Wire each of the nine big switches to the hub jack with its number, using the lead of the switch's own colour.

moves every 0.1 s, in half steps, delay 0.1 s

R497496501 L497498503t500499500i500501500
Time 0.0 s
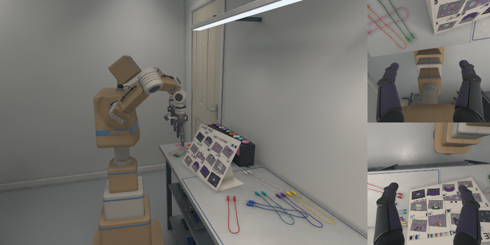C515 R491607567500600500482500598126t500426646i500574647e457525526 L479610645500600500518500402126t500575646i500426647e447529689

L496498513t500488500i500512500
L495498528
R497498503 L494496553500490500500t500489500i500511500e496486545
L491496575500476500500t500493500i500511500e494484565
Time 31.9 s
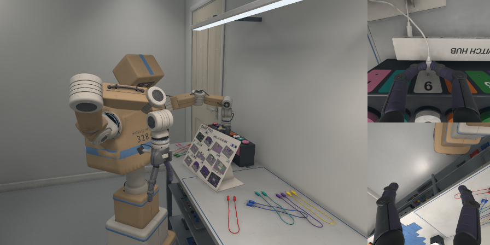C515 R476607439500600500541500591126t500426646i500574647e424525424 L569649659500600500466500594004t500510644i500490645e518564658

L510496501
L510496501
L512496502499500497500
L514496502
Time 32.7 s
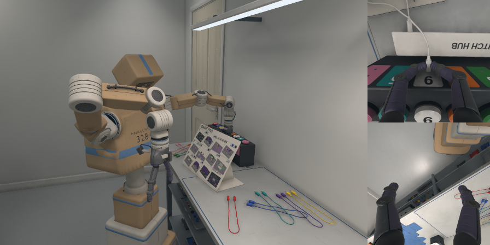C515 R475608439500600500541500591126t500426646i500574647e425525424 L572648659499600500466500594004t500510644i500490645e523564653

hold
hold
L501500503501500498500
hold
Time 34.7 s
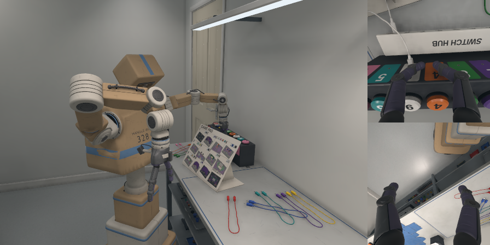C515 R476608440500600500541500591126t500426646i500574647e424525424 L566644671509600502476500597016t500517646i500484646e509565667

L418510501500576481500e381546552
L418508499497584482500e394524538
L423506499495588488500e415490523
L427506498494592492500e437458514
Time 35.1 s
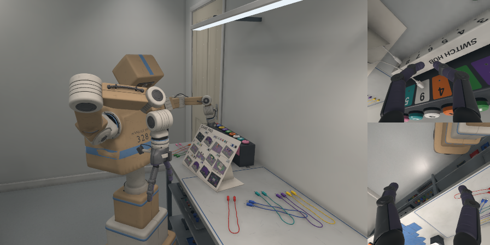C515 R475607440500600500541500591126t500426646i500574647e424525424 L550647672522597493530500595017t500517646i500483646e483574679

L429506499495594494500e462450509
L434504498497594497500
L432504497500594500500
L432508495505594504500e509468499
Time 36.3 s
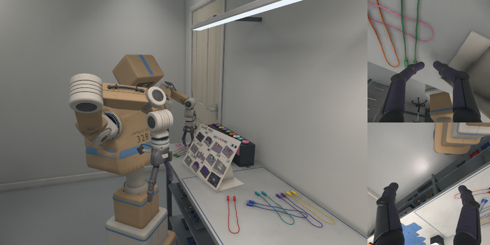C515 R475607439500600500541500591126t500426646i500574647e424525424 L500653669495600495572501431018t500517646i500483646e461551679

L436512497504506495500e440496490
L462510501
L482506503500500500500
L494500500
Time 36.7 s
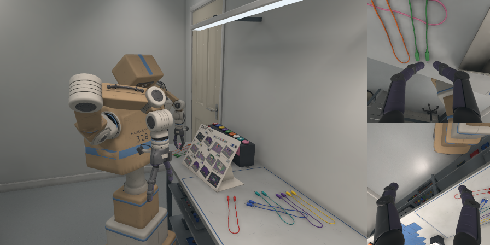C515 R475608439500600500541500591126t500426646i500574647e425525424 L486656668499600500566500425018t500517646i500483646e448550677

hold
hold
L497510501
L496524501
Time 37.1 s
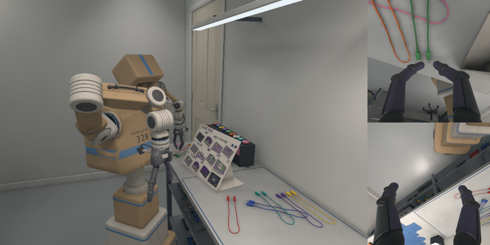C515 R475608439500600500541500591126t500426646i500574647e425525424 L486657668499600499566500425018t500517646i500483646e448550677

L497534501503500499500
L497540501
L496542501501498498500
L496538499
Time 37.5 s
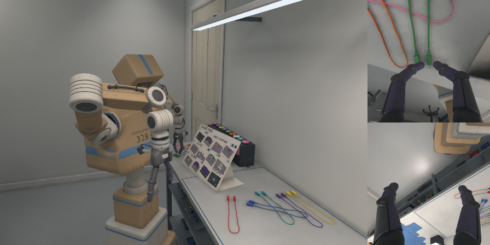C515 R476608439500600500541500591126t500426646i500574647e425525424 L486665669499600500566501425018t500517646i500483646e450554678

L498526499501500498500e501522504
L498514499
L496508499
L498506499
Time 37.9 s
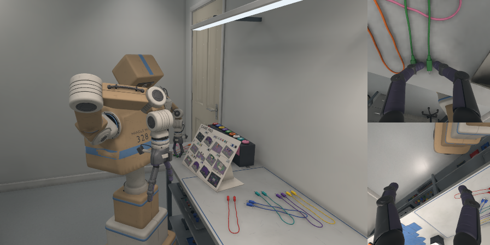C515 R475607439500600500541500591126t500426646i500574647e425525424 L485671669500600500566500425017t500517646i500484646e451559679

hold
Lt500496501i500503501
hold
Li500504500
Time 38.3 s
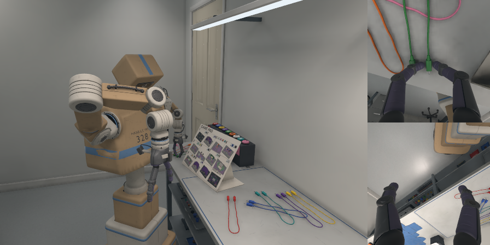C515 R475608439500600500541500591126t500426646i500574647e425525424 L486671668500600500566500425015t500516646i500484646e451559680

Lt500495500i500505500
Lt500492497i500511496
Lt500477488i500531482
Lt500471482i500540472
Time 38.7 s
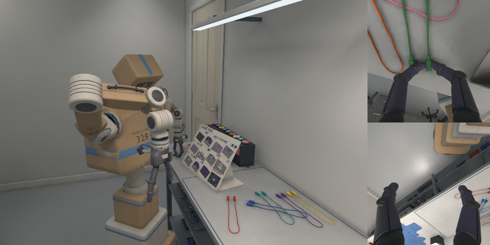C515 R475608439500600500541500591126t500426646i500574647e425525424 L486671668501600500566500425007t500512646i500489646e451559679

Lt500473484i500538474
Lt500471483i500541471
Lt500470481i500543468
Li500543467
L497498501
L498484499
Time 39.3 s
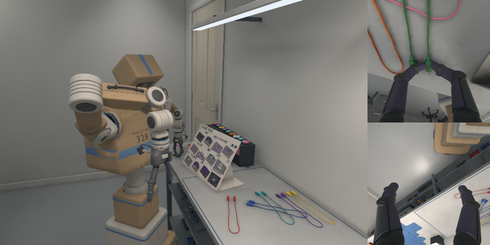C515 R475608439500600500541500591126t500426646i500574647e425525424 L486671668500600500566500425004t500510644i500490645e451560680

L499464497501500503500
L506444495501498509500
L520434498503492518500
L542442505502476526500
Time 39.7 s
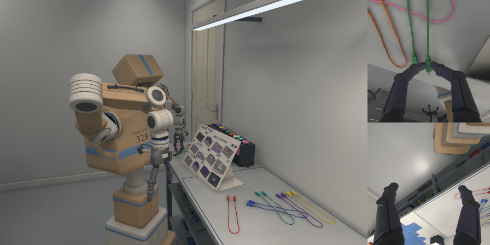C515 R475607439500600500541500591126t500426646i500574647e425525424 L487663668496600501567504426004t500510644i500490645e452555679

L562458509503458530500
L575476513502440534500e626522498
L577490516499430535500e633526485
L574498513494422532500e620534477
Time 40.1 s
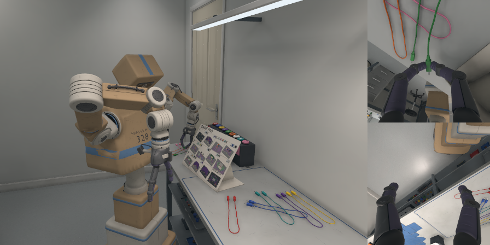C515 R476608439500600500541500591126t500426646i500574647e425525424 L500655671473596496586522453004t500510644i500490645e474554680

L567502508492420525500e596548476
L547502504495440515500e560542481
L527500500498460506500e528526490
L518496502499470502500e515520492
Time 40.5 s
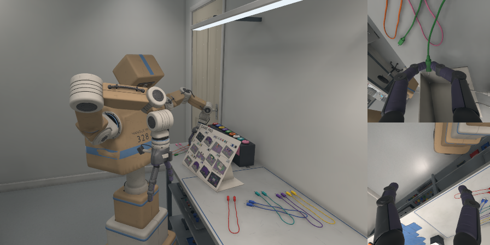C515 R476608440500600500541500591126t500426646i500574647e424525424 L513656672465590474593536499004t500510644i500490645e494563675

L520494502499472502500e518520491
L521498500499472504500e524518491
L523498499499468502500e517510493
L536496493500446500500e501488496
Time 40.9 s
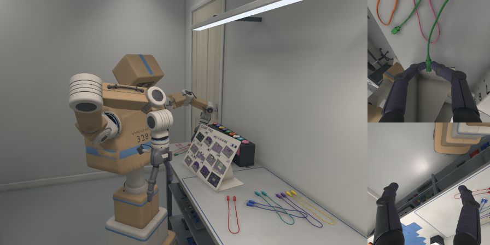C515 R476608439500600500541500591126t500426646i500574647e424525424 L518656672469589466590539520004t500510644i500490645e498567673

L549490484503426499500e481460507
L548486473509420499500e455446517
L543484463513424498500e441454521
L538484453518424497500e442466517
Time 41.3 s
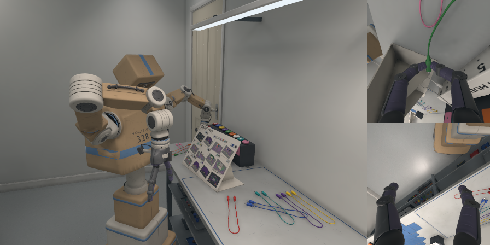C515 R475608440500600500541500591126t500426646i500574647e424525424 L529654668490591459568536564004t500510644i500490645e495560675

L537484449521424500500
L538490447523426505500
L540498448524430510500
L535514455521440513500
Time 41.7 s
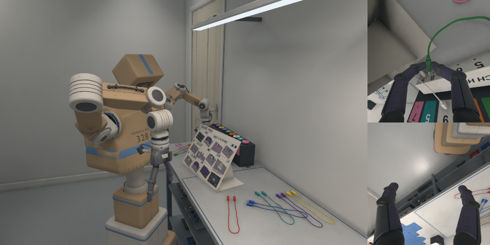C515 R475608439500600500541500591126t500426646i500574647e425525424 L539653657507597475521523595004t500510644i500490645e486556677

L532530464517446512500
L525546474513452512500
L520554483509460511500
L516548490506472506500
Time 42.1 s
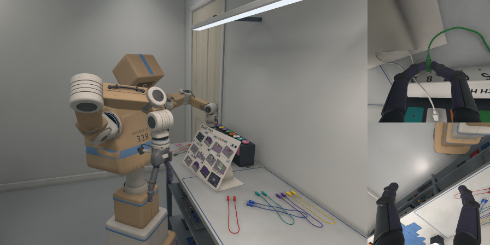C515 R476608439500600500541500591126t500426646i500574647e425525424 L546661651504599489481512598004t500510644i500490645e496565674

L510532495503486503500
L504514499
hold
hold
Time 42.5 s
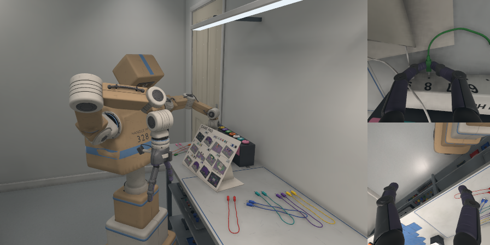C515 R476607439500600500541500591126t500426646i500574647e424525424 L548668650502600491472509595004t500510644i500490645e502572671

hold
hold
hold
L499496497
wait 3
L502496501
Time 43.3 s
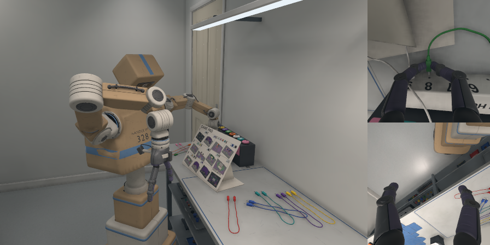C515 R476607439500600500541500591126t500426646i500574647e424525424 L548668650502600491472509595004t500510644i500490645e502572671

L506496502
L508498502
L510498503
L510496503
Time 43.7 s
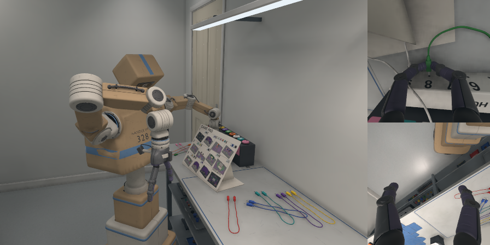C515 R476607439500600500541500591126t500426646i500574647e424525424 L550668650502600491472509595004t500510644i500490645e503573671

L508496502
L508496502
L510496503
L512496502
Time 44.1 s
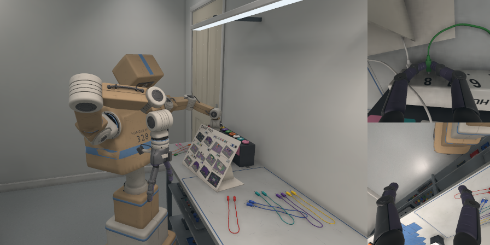C515 R475607439500600500541500591126t500426646i500574647e424525424 L552668651502600491472509596004t500510644i500490645e504574670

L516496503
L515498505
L517496505
L522496505
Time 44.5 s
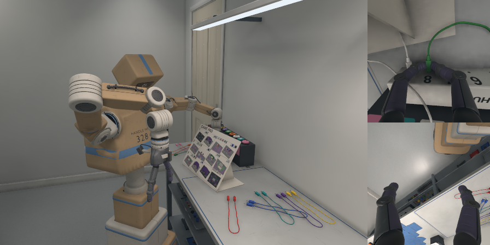C515 R475608439500600500541500591126t500426646i500574647e425525424 L553668651501600491472509596004t500510644i500490645e505576669

L523498505
L523498507
L521496507
hold
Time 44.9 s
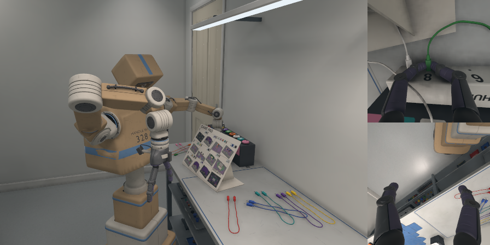C515 R475608439500600500541500591126t500426646i500574647e425525424 L554668652500600491472509596004t500510644i500490645e507577667

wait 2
L517496505t500471482i500541470
L513494504t500482490i500528483
L501482503t500498499i500506497
L489468503t500507501i500494501
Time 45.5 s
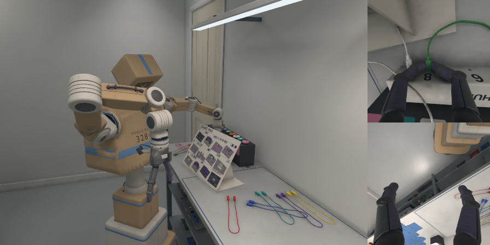C515 R475608439500600500541500591126t500426646i500574647e425525424 L554668652501600491472509596004t500510644i500490645e507577668

L477452505497502495500t500507501i500493501
L470446507495506496500t500508502
L462438513493518496500t500503501
L459438518489534494500
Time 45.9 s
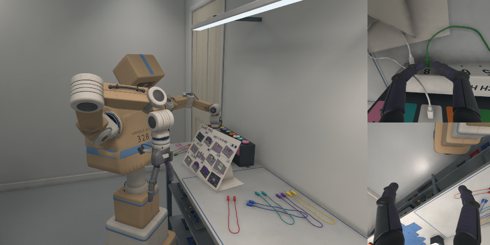C515 R476607440500600500541500591126t500426646i500574647e424525424 L551659653504599489474511596016t500517646i500484646e500569672

L455444522487544494500
L452450525487550494500t500499500
L447458529487560496500e463472509
L441464534486568498500e476476503
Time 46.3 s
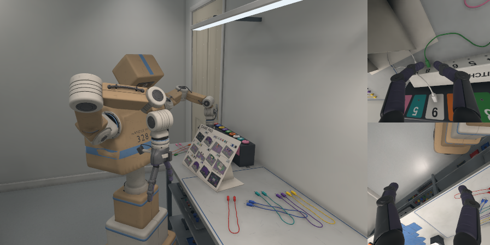C515 R475607440500600500541500591126t500426646i500574647e424525424 L542647657504598480505520598019t500518646i500483646e489558677

L440470536487574500500e490470497
L440474536491578501500e505466491
L439480533496580501500e511456485
L435484532498586499500e507452483
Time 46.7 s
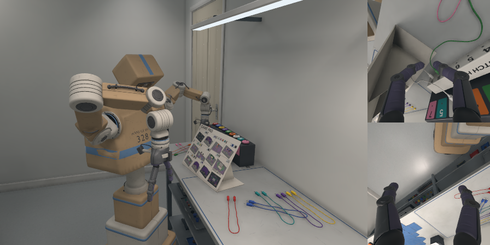C515 R476607440500600500541500591126t500426646i500574647e424525424 L529641665491596473555528579018t500517646i500483646e486551676

L432488529503588497500
L431492526504588493500
L428498523506586489500
L425504518505582485500
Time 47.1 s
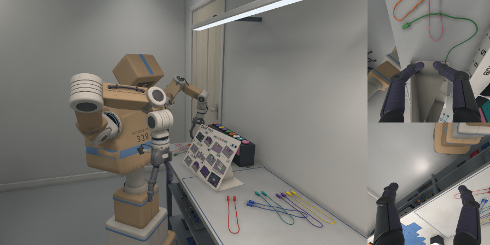C515 R476608439500600500541500591126t500426646i500574647e424525424 L515639672479596484592525529018t500517646i500483646e484540673

L423514511504582482500
L423522505502580480500
L422532501498576479500
L423540499495568482500
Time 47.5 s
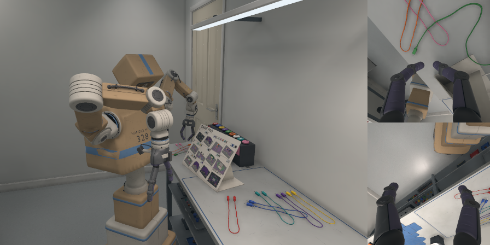C515 R475607439500600500541500591126t500426646i500574647e425525424 L499642675486599499594513469018t500517646i500483646e471532671

L428544502496556486500e444514505
L441544507497542491500
L461536504497524495500
L475522505499510497500
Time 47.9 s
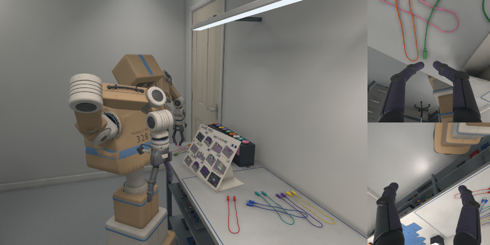C515 R475607439500600500541500591126t500426646i500574647e425525424 L483653676498600499572501431018t500517646i500483646e458535673

L487510502
hold
hold
hold
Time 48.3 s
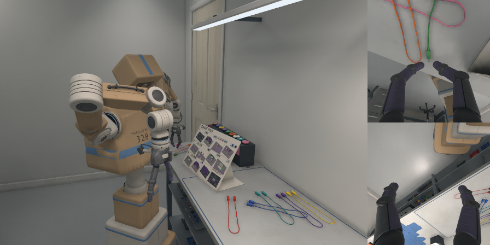C515 R476608439500600500541500591126t500426646i500574647e425525424 L481656676498600498571500429018t500517646i500483646e457536673

L497510501
L497524501
L499534502503500499500
L500540500503500497500
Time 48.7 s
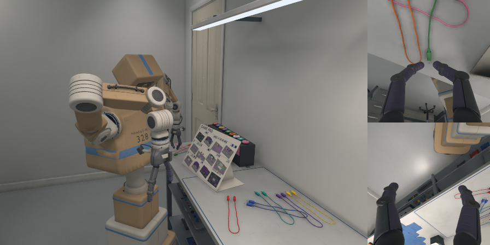C515 R475608439500600500541500591126t500426646i500574647e425525424 L481660676498600499571500429018t500517646i500483646e458538674

L497544501
L497540501
L498528499
L498516499
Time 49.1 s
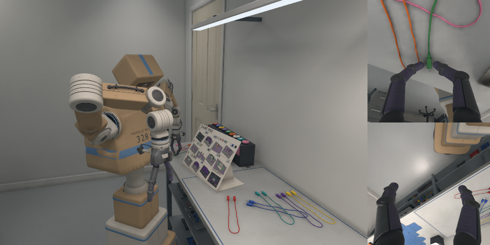C515 R475607440500600500541500591126t500426646i500574647e425525424 L481669677499600500571500429018t500517646i500483646e462546678

L496508499
L496504499
L496502499e493508502
Le493506502
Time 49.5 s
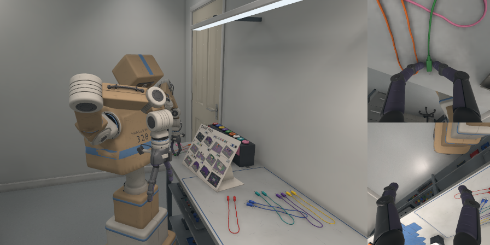C515 R475608439500600500541500591126t500426646i500574647e425525424 L481671677500600500571500429018t500517646i500483646e463548678

Lt500501501i500501501
Lt500496500i500504500
hold
Lt500495500i500505500
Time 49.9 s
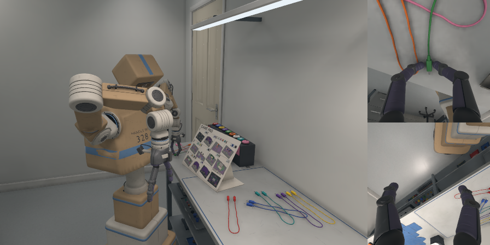C515 R475608439500600500541500591126t500426646i500574647e425525424 L481671677500600500571500429015t500515646i500484646e462548679

Lt500496500i500504500
Li500504500
Lt500493497i500510496
Lt500479489i500531483
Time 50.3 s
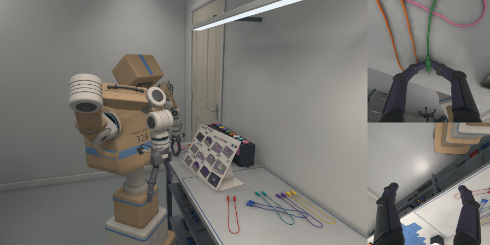C515 R475608439500600500541500591126t500426646i500574647e425525424 L481671676500600500571500429009t500512646i500487647e462548679

Lt500468479i500544466
Li500543467
Lt500470481i500542469
L498500499
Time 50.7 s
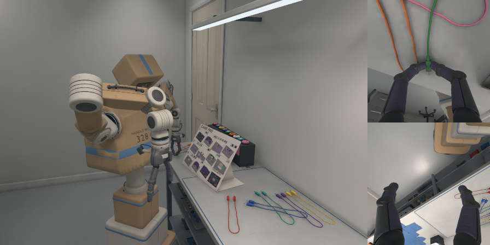C515 R475608439500600500541500591126t500426646i500574647e425525424 L481671677500600500571500429004t500510644i500490645e462549679

Lt500470481i500543468
hold
L498490499
L500474500
L511456497
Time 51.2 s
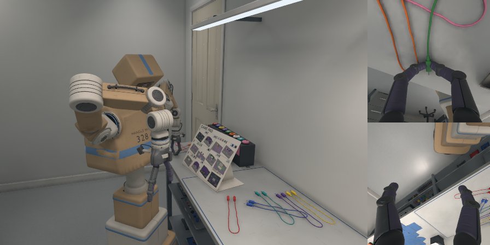C515 R476608440500600500541500591126t500426646i500574647e425525424 L481670677499600500571500429004t500510644i500489645e462548678

L532442491500498500500
L553446492501480498500
L569460495501448498500
L571474500499424497500
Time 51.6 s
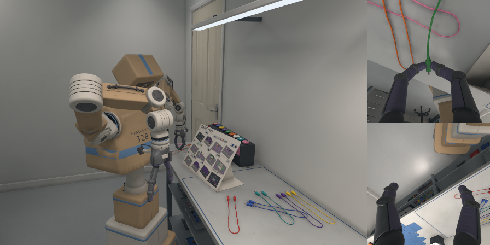C515 R476608439500600500541500591126t500426646i500574647e425525424 L490659675500600500579500438004t500510644i500489645e462541676

L565482506499412497500e519518506
L558484510499410497500e517522507
L553486511501408498500e518520508
L555486511501404496500
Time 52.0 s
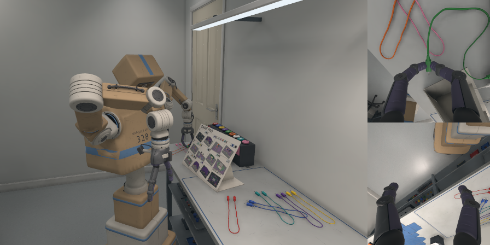C515 R476607440500600500541500591126t500426646i500574647e425525424 L505656677501600500600499499004t500510644i500489645e466544677

L557486512501406496500
L557486514503414499500
L556488516502426501500
L546490513500446500500
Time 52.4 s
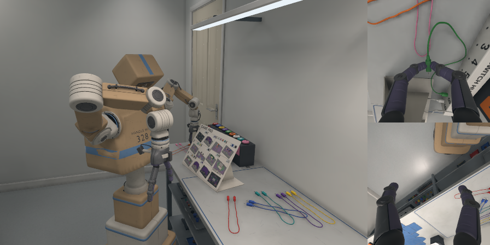C515 R476608439500600500541500591126t500426646i500574647e425525424 L518653680502600502579497562004t500510644i500489645e472548678

L533492508501468498500
L518492504501486498500
hold
hold
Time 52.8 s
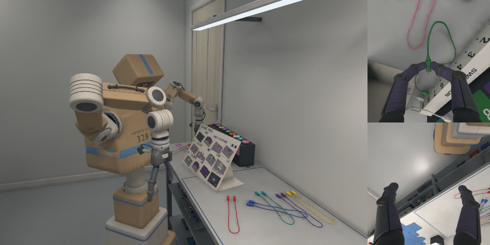C515 R476607440500600500541500591126t500426646i500574647e424525424 L524652682502600502563497577004t500510644i500489645e478551678

L498498499502500501500
hold
hold
hold
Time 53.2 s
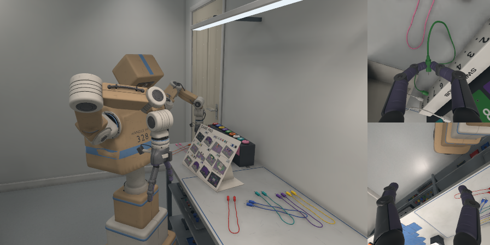C515 R476607439500600500541500591126t500426646i500574647e424525424 L525652682501600503563497577004t500510644i500489645e478552678

B497502500
B491510501
B482519502
B475526503
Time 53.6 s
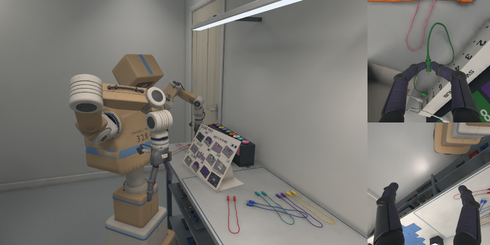C515 R475608442500600501541500591126t500426646i500574647e424525426 L523652685501600503563496577004t500510644i500489645e477552681

L496500507 B471530504
B473529503
B476526503
B484518502
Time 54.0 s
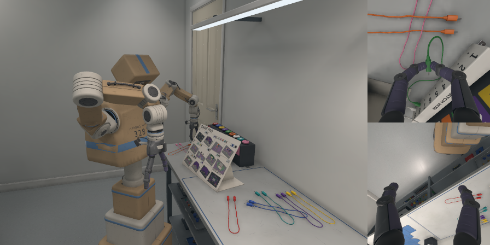C515 R469607461500600500540500592126t500426646i500574647e419525442 L515653704502600503563497578004t500510644i500489645e470551697

B493508501
hold
hold
hold
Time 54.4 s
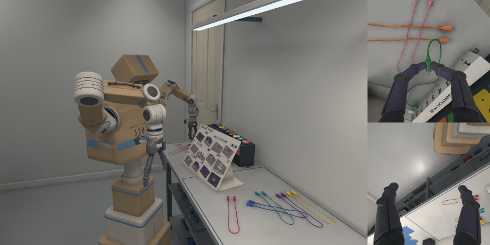C515 R469608464500600500540500592126t500426646i500574647e418525448 L514652707502600503562497578004t500510644i500489645e468551703

hold
hold
hold
hold
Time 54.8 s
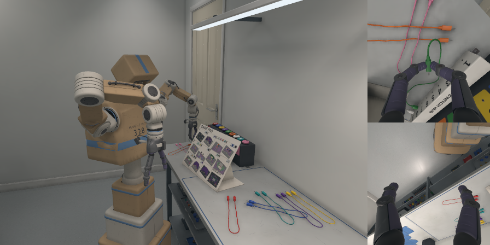C515 R469607465500600500539500592126t500426646i500574647e418525448 L514653708501600503562497578004t500510644i500489645e468552703

L509494490
L523490482499498502500
L541488471495488509500
L553484464491476514500
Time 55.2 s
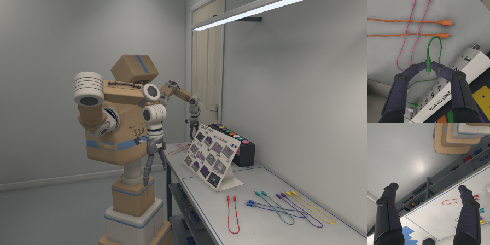C515 R469607464500600500540500592126t500426646i500574647e418525448 L518651705500600502561498579004t500510644i500489645e470553703

R498498499 L546486466490472512500t500471482
L534488473491470508500e546528487
L526490479491470508500e540520485
L528490477491468508500e543526482
